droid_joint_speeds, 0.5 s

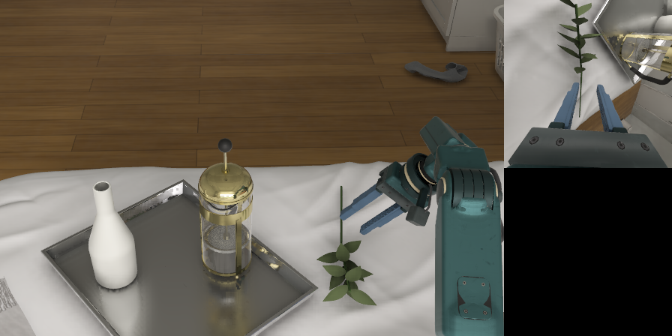R joints 53 47 63 38 64 -6, 321 -264 88, 55 19 -81, 71 40 57, 35. Camera -99 475 845, 53 -59 -61, -74 -68 1

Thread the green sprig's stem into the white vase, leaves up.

[-0.08, 0.26, 0.01, 0.10, -0.25, -0.13, 0.65]
